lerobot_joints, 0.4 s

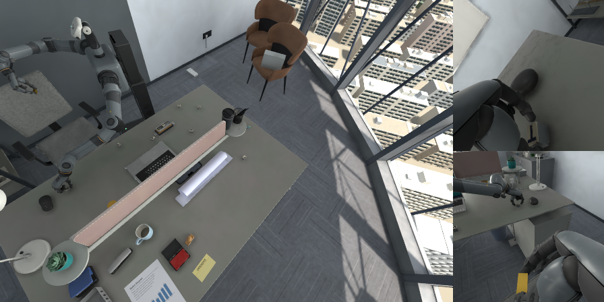R joints 71 54 -46 90 120 -82 6, 543 -58 272, -56 18 -81, 49 86 -14, 12, tips 17 26 124, 25 64 125, 6 45 64, -14 43 57. L joints 21 73 -33 74 49 -36 25, 611 631 29, 6 24 -97, -98 -19 -11, 20, tips 17 -21 123, 26 -72 125, 6 -44 75, -13 -40 66. Torso joints 565. Base. Camera 66 1493 1358, -35 -38 -86, -84 54 10
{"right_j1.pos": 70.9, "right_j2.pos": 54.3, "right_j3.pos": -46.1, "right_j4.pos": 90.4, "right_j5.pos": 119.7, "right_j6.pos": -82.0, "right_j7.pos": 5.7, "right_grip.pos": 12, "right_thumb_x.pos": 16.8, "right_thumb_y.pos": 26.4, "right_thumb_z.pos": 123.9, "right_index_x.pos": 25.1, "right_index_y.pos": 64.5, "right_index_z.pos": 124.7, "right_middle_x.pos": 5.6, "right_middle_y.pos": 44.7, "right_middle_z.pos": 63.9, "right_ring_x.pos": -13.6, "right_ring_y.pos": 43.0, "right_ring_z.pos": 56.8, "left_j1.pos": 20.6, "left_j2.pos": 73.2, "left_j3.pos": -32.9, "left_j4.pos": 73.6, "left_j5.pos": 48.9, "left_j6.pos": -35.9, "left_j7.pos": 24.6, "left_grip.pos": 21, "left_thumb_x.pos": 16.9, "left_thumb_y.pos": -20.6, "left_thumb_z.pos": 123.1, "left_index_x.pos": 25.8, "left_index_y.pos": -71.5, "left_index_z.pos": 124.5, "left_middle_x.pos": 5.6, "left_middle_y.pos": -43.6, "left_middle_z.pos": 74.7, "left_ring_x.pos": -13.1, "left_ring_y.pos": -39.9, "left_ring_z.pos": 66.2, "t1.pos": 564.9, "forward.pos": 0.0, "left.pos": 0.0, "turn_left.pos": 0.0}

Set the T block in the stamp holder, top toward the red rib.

{"right_j1.pos": 70.9, "right_j2.pos": 54.2, "right_j3.pos": -46.1, "right_j4.pos": 90.4, "right_j5.pos": 119.7, "right_j6.pos": -82.0, "right_j7.pos": 5.7, "right_grip.pos": 0, "right_thumb_x.pos": 20.7, "right_thumb_y.pos": 43.5, "right_thumb_z.pos": 119.8, "right_index_x.pos": 23.6, "right_index_y.pos": 48.6, "right_index_z.pos": 119.4, "right_middle_x.pos": 5.6, "right_middle_y.pos": 44.7, "right_middle_z.pos": 63.9, "right_ring_x.pos": -13.5, "right_ring_y.pos": 43.0, "right_ring_z.pos": 56.8, "left_j1.pos": 20.7, "left_j2.pos": 72.8, "left_j3.pos": -33.1, "left_j4.pos": 73.1, "left_j5.pos": 48.5, "left_j6.pos": -35.6, "left_j7.pos": 24.6, "left_grip.pos": 19, "left_thumb_x.pos": 16.9, "left_thumb_y.pos": -23.0, "left_thumb_z.pos": 123.2, "left_index_x.pos": 26.0, "left_index_y.pos": -69.7, "left_index_z.pos": 124.6, "left_middle_x.pos": 5.6, "left_middle_y.pos": -43.6, "left_middle_z.pos": 75.4, "left_ring_x.pos": -13.1, "left_ring_y.pos": -40.5, "left_ring_z.pos": 67.1, "t1.pos": 564.9, "forward.pos": 0.0, "left.pos": 0.0, "turn_left.pos": 0.0}
